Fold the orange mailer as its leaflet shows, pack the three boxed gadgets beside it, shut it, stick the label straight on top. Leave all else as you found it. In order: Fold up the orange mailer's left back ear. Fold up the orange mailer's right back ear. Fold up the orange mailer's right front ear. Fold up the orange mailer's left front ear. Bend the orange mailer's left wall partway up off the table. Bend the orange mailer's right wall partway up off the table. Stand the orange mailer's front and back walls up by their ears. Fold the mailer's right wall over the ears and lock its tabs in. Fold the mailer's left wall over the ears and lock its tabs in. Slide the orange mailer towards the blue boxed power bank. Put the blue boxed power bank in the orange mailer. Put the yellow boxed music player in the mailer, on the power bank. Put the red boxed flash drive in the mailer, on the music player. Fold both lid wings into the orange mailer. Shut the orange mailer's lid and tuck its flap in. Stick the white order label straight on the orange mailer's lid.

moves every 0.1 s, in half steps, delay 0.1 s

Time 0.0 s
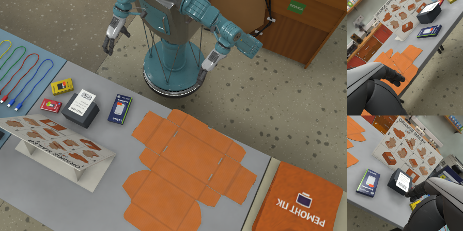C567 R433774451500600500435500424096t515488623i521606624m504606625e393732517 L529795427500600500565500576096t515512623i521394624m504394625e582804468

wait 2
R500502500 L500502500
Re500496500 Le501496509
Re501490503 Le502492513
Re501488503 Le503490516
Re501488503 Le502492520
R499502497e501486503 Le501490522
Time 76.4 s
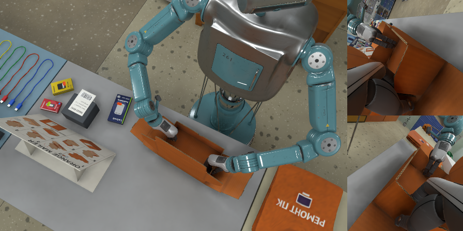C567 R488825364501600500582499443000t515539624i521550626m506551625e456767444 L533826324481593469586501449000t513460623i521448624m506448624e630767339

L505518510475500513500
L505518510475500513500
L506520508473500510500t507467482
L503520510474502508500
L503520510474502508500
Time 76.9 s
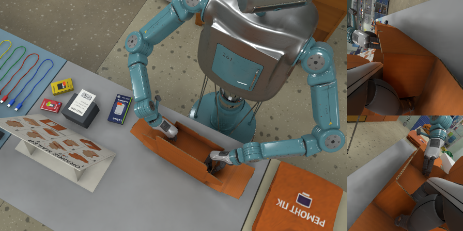C567 R488825364501600500582500443000t516539624i521550625m506551625e456767444 L533826325469579447586500449000t514461624i521449624m506448625e637772345

L504520508475500506500
L504520508476500502500
L504520506479502499500
L504520506481502494500
L505522504484502490500
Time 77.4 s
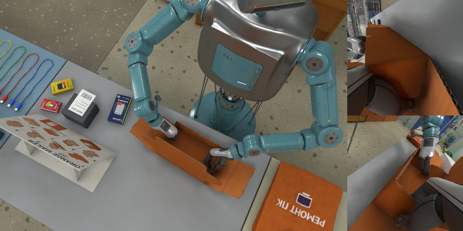C567 R488825364501600500582499443000t515539624i521550625m506551625e456767444 L533826325468569435586492449000t515461624i521449624m506449625e638777351

hold
hold
hold
R498506499t502518493i499487494m499494497
R498490499t500501500i500499500m500499500
R498452499t500499500i500501500m500501500e482476502
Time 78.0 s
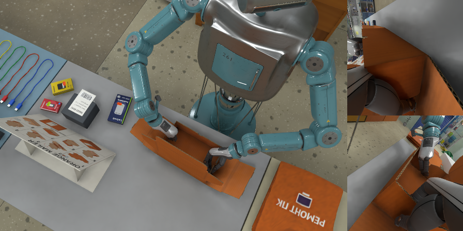C567 R488825364500600500582500443000t516538624i522550626m505552625e456767444 L533826325469568434585489449000t515461624i521449624m506450624e637777350

R496410499t500499500i499501500m501502500e474460502
R491394501501506498500t500498499i499501499m501502499e472456507
R485402508502516494500t500497499i499501499m500502499
R469436517503530491500t500492500i500513500m500509500
R458472524504542487500t500487500i500517500m499514500
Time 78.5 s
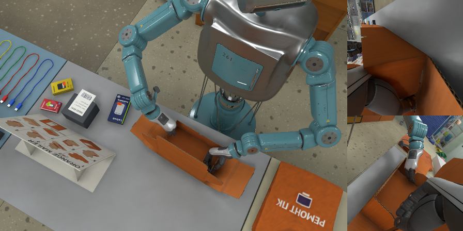C567 R485803365502600501577499436004t516535623i521553625m506555625e449757449 L532826326469568433585489449000t515461624i521449624m506450624e637777351

R452494528505548485500t500486501i500517500m499515501
R452500530505548485500t500492500i500509499m499511500
R452502530504548487500i500504500
R452502530504548487500t500499500m499502500
R450502529505548485500
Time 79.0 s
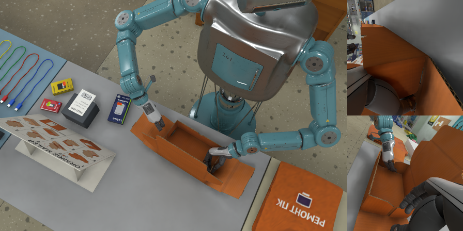C567 R473801373516599501542494410034t516522624i521572625m505572625e445754466 L532826326470568433585489449000t515461624i521449624m506450624e637777351

R450502529505548485500
R452502530505548485500
R452502530504548487500
R452502530504548487500
R452504528505548485500
